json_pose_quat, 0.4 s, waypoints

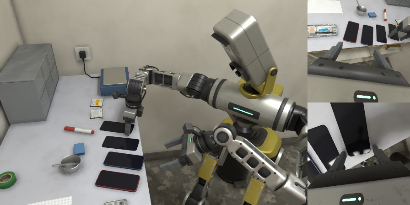R 285 -418 16, 6 -14 -99, -91 -42 1, 79. L 420 -136 117, 36 -74 -57, -90 -44 0, 92. Camera 936 186 741, -67 -49 -56, -59 81 0
{"right": {"position": [0.285, -0.418, 0.016], "rotation": [0.043, 0.840, -0.538, 0.062], "gripper": 0.079}, "left": {"position": [0.420, -0.136, 0.117], "rotation": [0.244, 0.752, -0.470, 0.392], "gripper": 0.092}}

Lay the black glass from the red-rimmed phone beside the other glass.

{"right": {"position": [0.288, -0.422, 0.036], "gripper": 0.084}, "left": {"position": [0.419, -0.137, 0.116], "rotation": [0.246, 0.751, -0.470, 0.394]}}
